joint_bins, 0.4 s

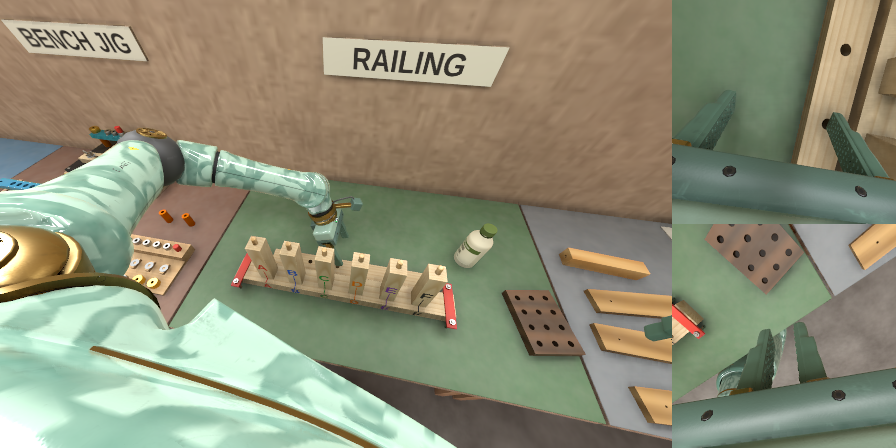R joints 97 71 -92 115 -125 109 15, 408 -348 1059, 0 0 -100, -11 -99 0, 21. L joints 74 49 -102 97 103 -55 -13, 440 190 859, 2 -38 -93, -95 -29 9, 90. Torso joints 387. Base. Head 28 52. Camera 116 35 1418, 55 29 -78, 47 -88 0

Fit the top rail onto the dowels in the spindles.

128 128 128 128 128 128 128 48 123 125 129 119 129 131 121 208 128 128 128 128 128 128
